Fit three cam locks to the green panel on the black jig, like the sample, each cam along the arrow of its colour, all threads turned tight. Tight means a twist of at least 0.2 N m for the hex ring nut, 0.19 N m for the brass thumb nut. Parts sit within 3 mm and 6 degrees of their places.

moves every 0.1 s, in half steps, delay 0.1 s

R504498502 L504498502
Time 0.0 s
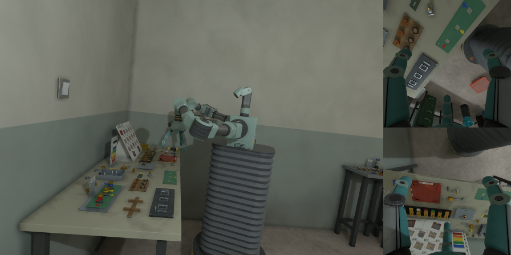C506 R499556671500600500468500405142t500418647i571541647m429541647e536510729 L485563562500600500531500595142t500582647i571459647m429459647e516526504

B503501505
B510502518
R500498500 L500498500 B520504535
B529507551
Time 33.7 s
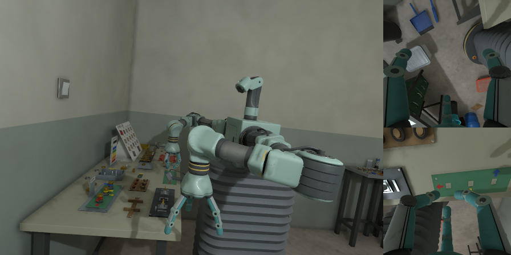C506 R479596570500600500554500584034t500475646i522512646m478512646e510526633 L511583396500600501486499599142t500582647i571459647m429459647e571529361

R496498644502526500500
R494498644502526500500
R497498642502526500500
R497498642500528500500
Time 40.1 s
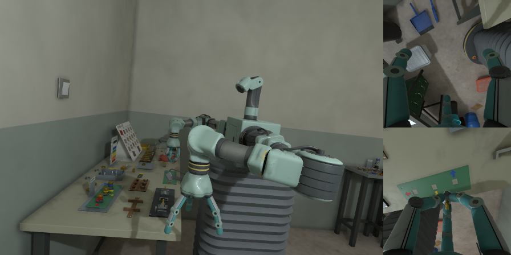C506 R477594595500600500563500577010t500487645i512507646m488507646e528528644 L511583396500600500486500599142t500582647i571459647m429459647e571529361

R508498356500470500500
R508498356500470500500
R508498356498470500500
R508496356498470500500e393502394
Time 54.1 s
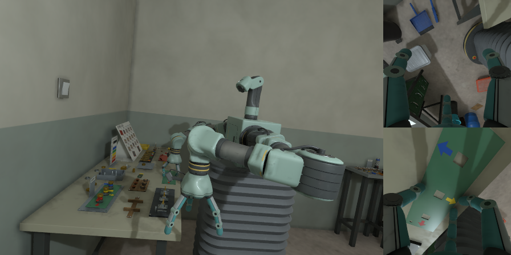C506 R482618587498600500600502508063t500444646i516527643m483527643e525541641 L511583396500600501486499599142t500582647i571459647m429459647e571528361

R502492502
R502486502
R502478502
R502468500
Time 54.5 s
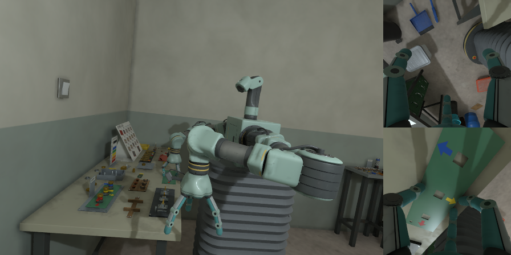C506 R483617587500600500600500507063t500444646i516526643m483526643e525541641 L511583396500600500486500599142t500582647i571459647m429459647e571528361

R502460500
R502454500
R502458500
R500466500
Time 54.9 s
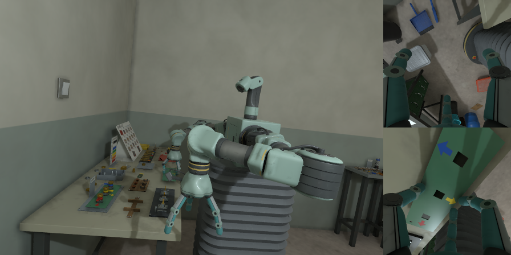C506 R483611587500600500600500507063t500444646i516526643m483526643e525538642 L511583396500600500486500599142t500582647i571459647m429459647e571528361

R502480500
hold
hold
hold
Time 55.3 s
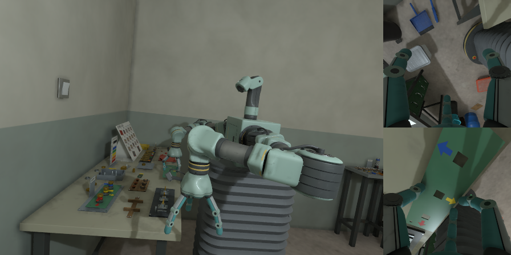C506 R483608587500600500600500507063t500444646i516526643m483526643e525537642 L511583396500600500486500599142t500582647i571459647m429459647e571528361

R502474500
R502452496
R501432476
R503432450
R504450422
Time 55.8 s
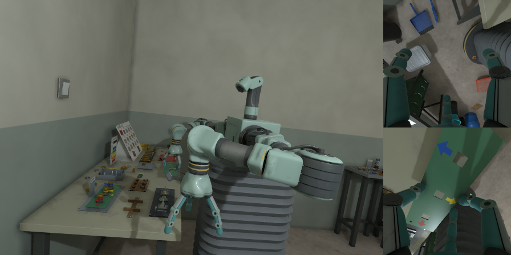C506 R483602586500600500600500507062t500444646i516526643m483526643e525535642 L511583397500600500486500599142t500582647i571459647m429459647e571528361

R507472402
R506490392e408508436
R506496388e406510425
R506496388e408512420
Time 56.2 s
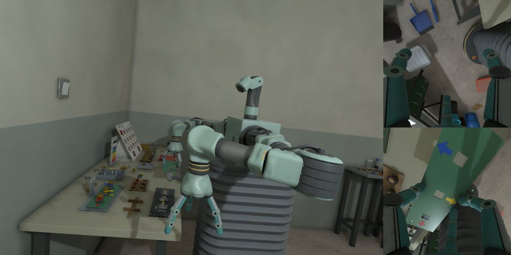C506 R483595570500600500600500507062t500444646i516526643m483526643e512535635 L511583396500600500486500599142t500582647i571459647m429459647e571528361

R506496388e411514410
R506496388e416514402
R508496390
R508496390
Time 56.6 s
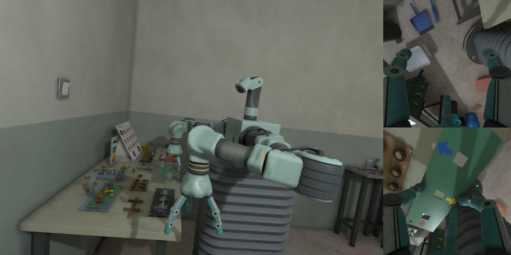C506 R483596550500600500600500507062t500444646i516526643m483526643e496537619 L511583396500600500486500599142t500582647i571459647m429459647e571529361

R506496390
R506496390
R506496390
R506496390
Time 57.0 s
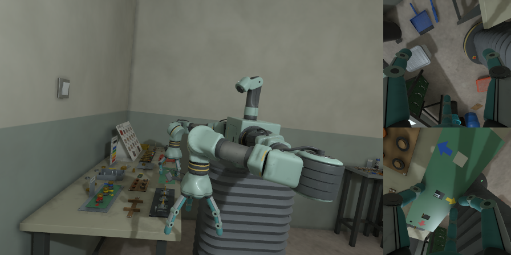C506 R484596530500600500600500507062t500444646i516526643m483526643e484540600 L511583396500600500486500599142t500582647i571459647m429459647e571529361

R506496392
R505498396
R506502406
R506510428
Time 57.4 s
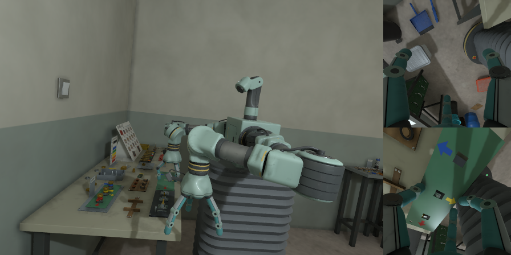C506 R484596511500600500600500507062t500444646i516526643m483526643e477541580 L511583396500600500486500599142t500582647i571459647m429459647e571529361

R505518452
R503526474
R502530484
R503532492
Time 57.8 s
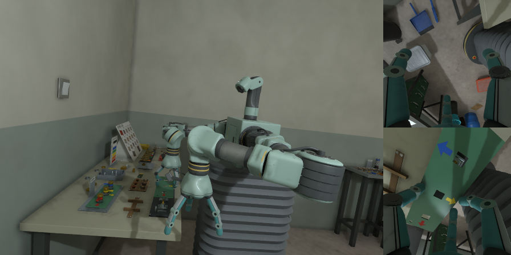C506 R485599500500600500600500507062t500444646i516526643m483526643e475543569 L511583396500600501486499599142t500582647i571459647m429459647e571529361

R502532496
R502532500
R502528502
R502518502
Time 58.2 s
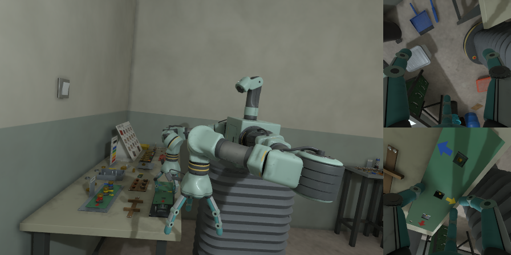C506 R485606498500600500600500507062t500444646i516526643m483526643e476549568 L511583396500600501486499599142t500582647i571459647m429459647e571529361

hold
hold
hold
R504502502500502502500
R504508504
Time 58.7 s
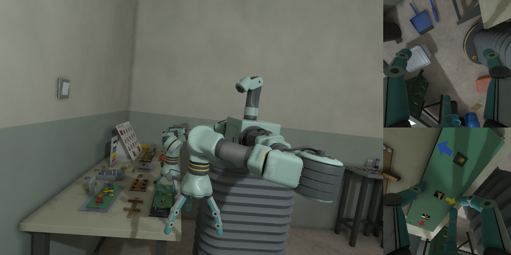C506 R485609498500600500600500507062t500444646i516526643m483526643e476550568 L511583396500600501486499599142t500582647i571459647m429459647e571529361

R504516504500502500500
R502516504
R502518502
R502516502
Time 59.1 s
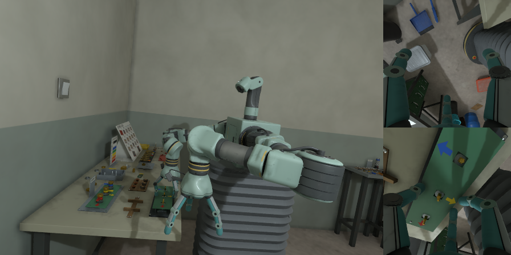C506 R485611498500600500600500506062t500444646i515526642m484526642e477551568 L511583396500600501486499599142t500582647i571459647m429459647e571529361

R504510502i493484493m513471488
Ri503499504m514470488
Ri506503506
Ri504502504m514470487
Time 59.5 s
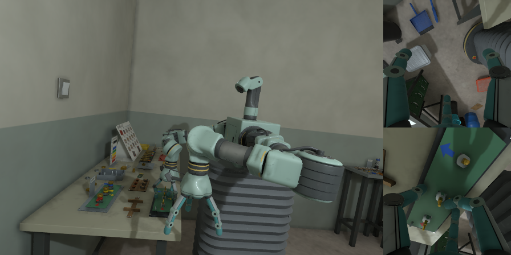C506 R484614498500600500600500506043t500448646i502502633m486530642e477553569 L510583396500600501486499599142t500582647i571459647m429459647e571529361

Ri500500499
R508498503t500538490i499499499m515472488
Rt500528495i509505505m506477494
Rt500507500i531518512m484489503
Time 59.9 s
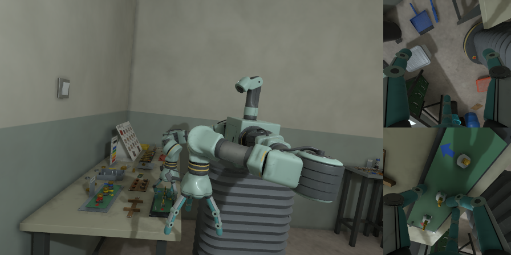C506 R484614498499600500600501506045t500448646i505503635m486531642e477553569 L511583396500600501486499599142t500582647i571459647m429459647e571528361

Rt500492500i545526510m465500504
Rt500490500i539522505m459504504
Rt500490500i533519501m464507500
Rt500492500i524514498m484503499
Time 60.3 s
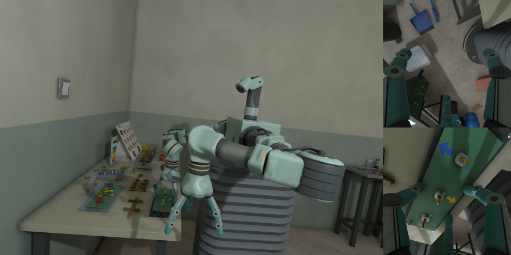C506 R485613498500600500600500506095t500441647i544525647m453531647e477553568 L511583396500600501486499599142t500582647i571459647m429459647e571528361

Ri513508498m497499500
R502496504t500499500i499500500m503498500
R504480502t500501500i494497501
R504460502t500502500m502499500
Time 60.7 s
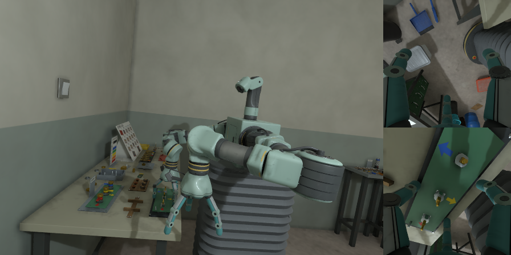C506 R485614499500600500600500506115t500435647i559534646m445532646e477553569 L511583396500600500486500599142t500582647i571459647m429459647e571529361

R502434500t500502500
R502422502t500502500i498499500
R502426502
R502444502
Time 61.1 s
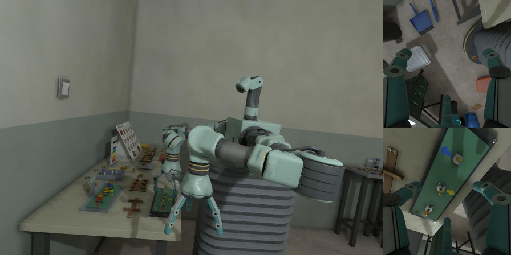C506 R485601499500600500600500506109t500438647i554531646m446531647e475545568 L511583396500600501486499599142t500582647i571459647m429459647e571529361

R502466502
hold
hold
hold
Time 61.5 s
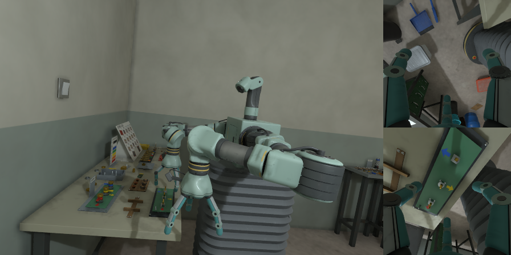C506 R485597499500600500600500506108t500438647i554531646m446531647e475542568 L511583396500600501486499599142t500582647i571459647m429459647e571529361

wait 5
R495498508500502500500t500507500i492495500m508496500
R489498513500504500500t500511500i489494500m511494500
R478498520500508500500i489494500m511494500
R471498525500512500500t500507500i489494499m510494500
R465498530500516500500t500504500i490494495m510494495
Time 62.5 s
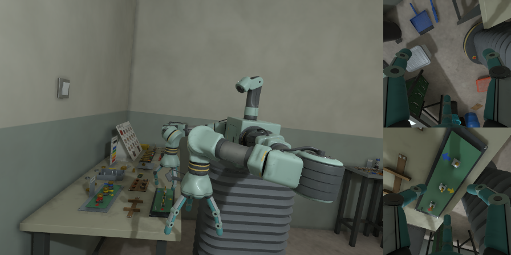C506 R482598501500600500600500503086t500448647i543525646m456525647e475542570 L511583396500600501486499599142t500582647i571459647m429459647e571529361

R458498536500520500500t500504500i490494492m510494492
R449498541500522502500t500508498i488493488m511493487
R443496546500524502500t500512492i490494490m510494490
R440496548500526502500t500512490i495497494m508495494
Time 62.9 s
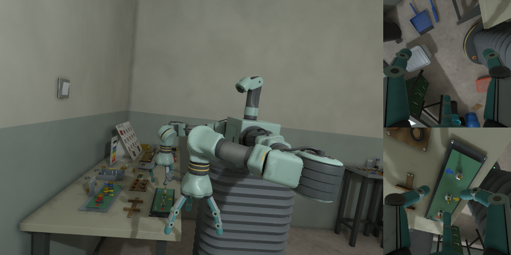C506 R474598507500600500600500491059t500455645i529517636m470517636e476541576 L511583396500600501486499599142t500582647i571459647m429459647e571529361

R438496550500526500500t500512489i498498498m503498498
R438498550500526500500t500510493i498498500m503499500
R438496548500526500500t500507498i497498499m503498499e509506531
R438496548500526502500t500504502i488493494m513493494e507506525
